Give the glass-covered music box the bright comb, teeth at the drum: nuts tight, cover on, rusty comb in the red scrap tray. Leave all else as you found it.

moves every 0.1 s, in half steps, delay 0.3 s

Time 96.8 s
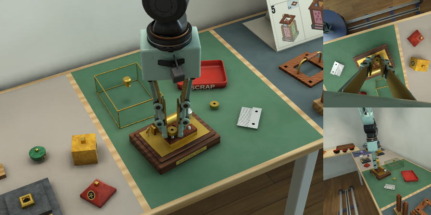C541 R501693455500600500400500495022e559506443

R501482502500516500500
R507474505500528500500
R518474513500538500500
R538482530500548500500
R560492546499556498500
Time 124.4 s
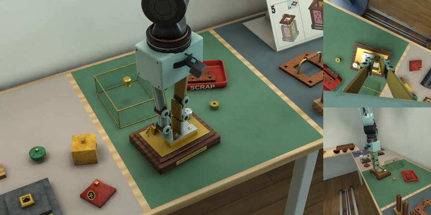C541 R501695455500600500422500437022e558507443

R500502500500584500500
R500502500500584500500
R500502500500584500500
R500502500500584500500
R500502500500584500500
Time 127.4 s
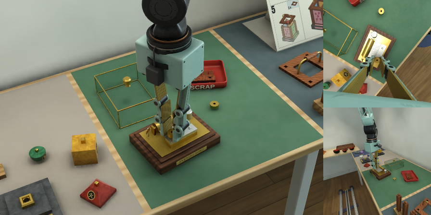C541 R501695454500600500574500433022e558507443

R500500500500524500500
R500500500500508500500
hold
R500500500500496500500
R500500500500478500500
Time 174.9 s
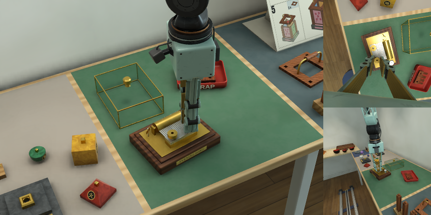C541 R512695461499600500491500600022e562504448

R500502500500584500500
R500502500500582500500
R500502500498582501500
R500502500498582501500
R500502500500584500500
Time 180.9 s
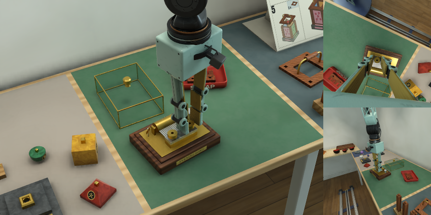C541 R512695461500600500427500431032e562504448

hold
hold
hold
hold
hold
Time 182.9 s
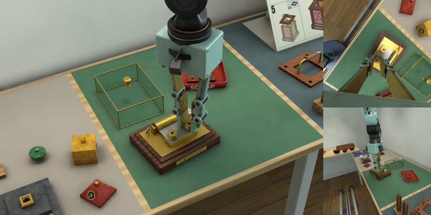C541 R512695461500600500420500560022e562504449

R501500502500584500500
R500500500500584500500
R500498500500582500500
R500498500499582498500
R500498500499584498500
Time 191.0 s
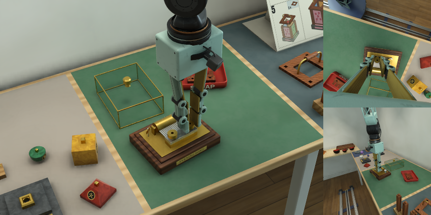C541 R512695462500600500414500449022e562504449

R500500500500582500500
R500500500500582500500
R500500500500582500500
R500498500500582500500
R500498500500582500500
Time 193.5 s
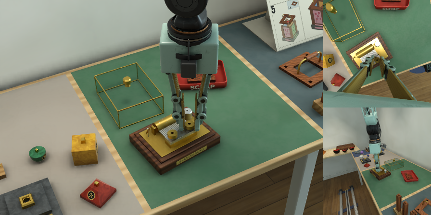C541 R512695461500600500599500484022e562504449

R500498500500582500500
R500498500500580500500
R500498500500564500500
R500498500500544500510
R500498500500524500500
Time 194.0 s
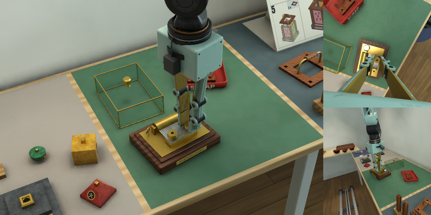C541 R512695462500600500561500421022e562504449

hold
hold
R500500500500496500500
R500500500500476500500
R500500500500454500500
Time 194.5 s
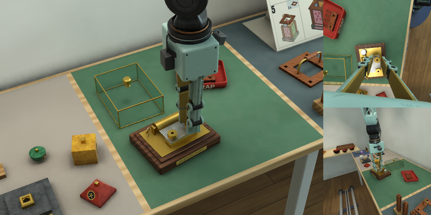C541 R512695462500600500536500407032e562504448

R500500500500436500500
R501500502500424500500
R500500500500418500500
R500500500500416500500
R500500500500416500500
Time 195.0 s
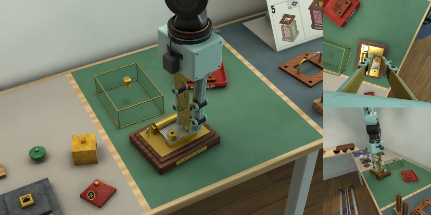C541 R512695462500600500567500426032e562504448

R500500500500418500500
R500500500500418500500
R500500500500418500500
R500500500500416500500
R500500500500416500500
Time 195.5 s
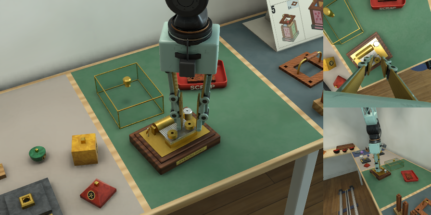C541 R512695462500600500600500493032e562504449

R500500500500416500500
R500502500502418499500
R500502500502418499500
R500500500500416500500
R500498500500416500500
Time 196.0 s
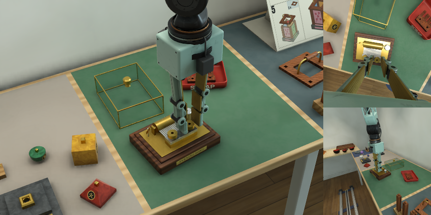C541 R512695462500600500577500564032e562504449

R500500500500418500500
R500502500500418500500
R501500502500418500500
R500500500500418500500
R499500498500416500500
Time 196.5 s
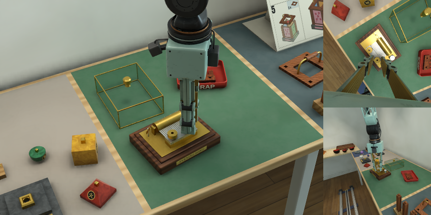C541 R512695461500600500511500599032e562504449

R500500500500416500500
R500500500500418500500
R500500500500418500500
R500502500500418500500
R500500500500416500500
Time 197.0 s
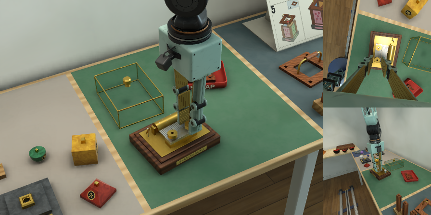C541 R512695462500600500439500579032e562504449

R500500500500416500500
R500500500500418500500
R500500500500418500500
R500500500500416500500
R500500500500416500500
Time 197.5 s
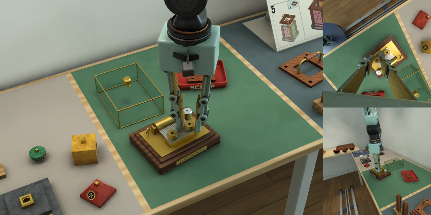C541 R512695462500600500401500515032e562504449

R500500500500418500500
R500500500500420500500
R500500500500436500500
R500500500500456500500
R500500500500478500500
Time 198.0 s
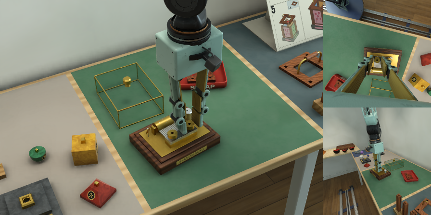C541 R512695462500600500418500442032e562504449

hold
hold
R500500500500500500468
hold
hold
hold
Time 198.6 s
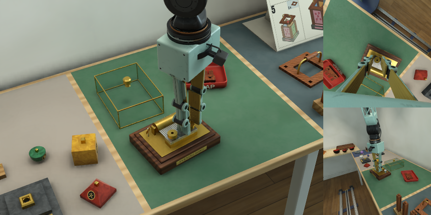C541 R512695462500600500438500422032e562504449

hold
hold
R500500500500504500500
R502500499500522500500
R502500499500544500500
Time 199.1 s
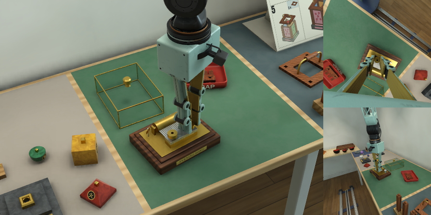C541 R512695462500600500438500422022e562504449

R502500499500564500500
R502500499500578500500
R502500499500584500500
R502500499500582500500
R502500499500582500500
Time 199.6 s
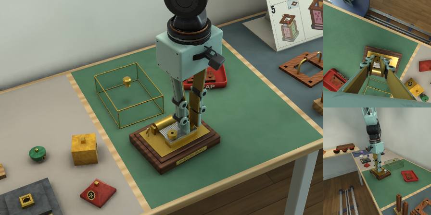C541 R512695462500600500418500442022e562504449

R502500499500584500500
R502500499500584500500
R502500499498584501500
R502500499498584501500
R502500499500584500500
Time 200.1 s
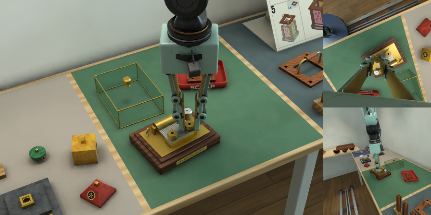C541 R512695462500600500401500515022e562504448

R502500499502584499500
R502500499499584498500
R502500499498584501500
R500500500498584501500
R500500500502584499500
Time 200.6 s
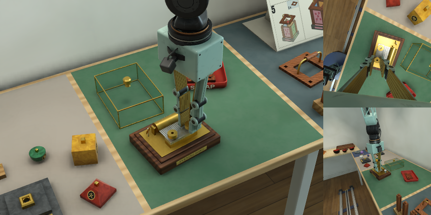C541 R512695462500600501439499579022e562504448

R500500500499584498500
R502500499500582500500
R500500500500582500500
R500500500500584500500
R500500500498584501500
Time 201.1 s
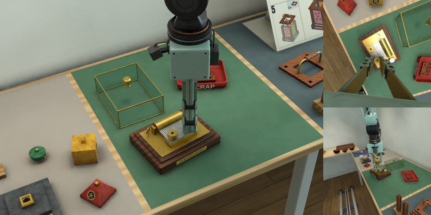C541 R512695462500600500511500599022e562504448

R500500500500582500500
R500500500500582500500
R500500500500584500500
R500500500500584500500
R502500499500582500500
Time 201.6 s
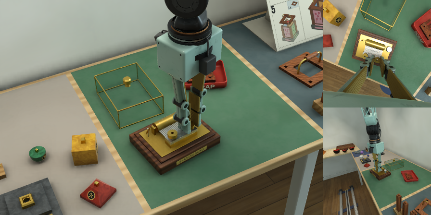C541 R512695461500600500577500564022e562504448

R502500499500582500500
R502500499500584500500
R503500501500584500500
R503500501500582500500
R502500499500582500500
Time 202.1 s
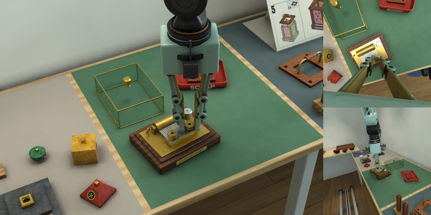C541 R512695461500600500600500493022e562504448

R502500499500584500500
R502498499500580500500
R502498499500564500500
R502498499500546500510
R502498499500524500500
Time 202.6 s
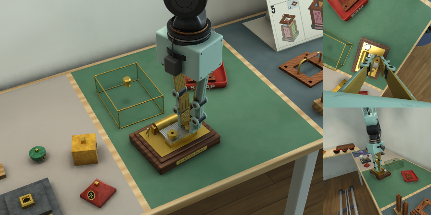C541 R512695461500600500567500426022e562505449

hold
hold
R500502500500496500500
R500500500500478500500
R500500500500456500500
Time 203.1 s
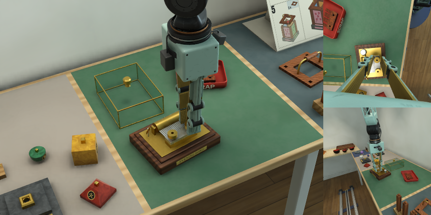C541 R512695461500600500537500407032e562504449

R500500500500434500500
R500500500500422500500
R500500500500418500500
R500500500500418500500
R498500501500418500500
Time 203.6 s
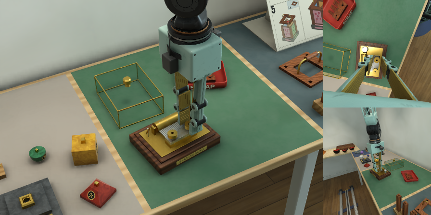C541 R512695461500600500562500421032e562504449

R500500500500416500500
R500500500500418500500
R500500500500418500500
R500500500500418500500
R500500500500416500500
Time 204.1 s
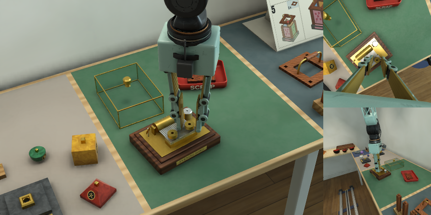C541 R512695461500600500599500486032e562504448

R500500500500416500500
R500500500500418500500
R500500500500418500500
R500500500500418500500
R500500500500418500500
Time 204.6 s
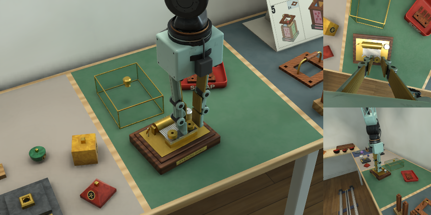C541 R512695461500600500581500559032e562504448

R500500500500418500500
R500500500500418500500
R500500500500418500500
R500500500500416500500
R498500501500416500500
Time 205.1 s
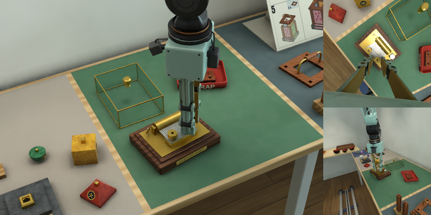C541 R512695461500600500518500598032e562504448

R500500500500418500500
R501500502500418500500
R500500500500418500500
R500500500500418500500
R500500500500418500500
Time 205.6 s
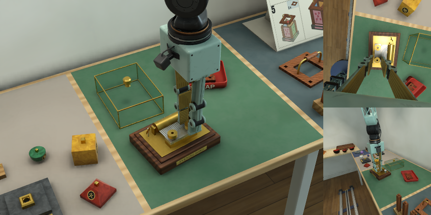C541 R512695461500600500445500584032e562504449

R500500500500416500500
R500500500500418500500
R500500500500418500500
R500500500500418500500
R500500500500416500500
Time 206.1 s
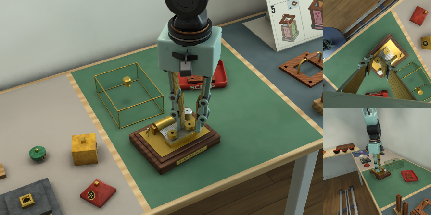C541 R512695462500600500403500522032e562504449

R500500500500416500500
R500500500500420500500
R500500500500438500500
R500500500500456500500
R500500500500476500500
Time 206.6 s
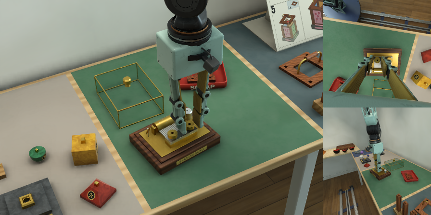C541 R512695461500600500414500448032e562504449

hold
hold
R500500500500502500468
hold
hold
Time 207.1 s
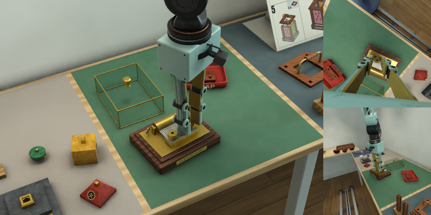C541 R512695461500600500438500422032e562504449

hold
hold
hold
R500500500500504500500
R500500500500522500500
R500500500500542500500
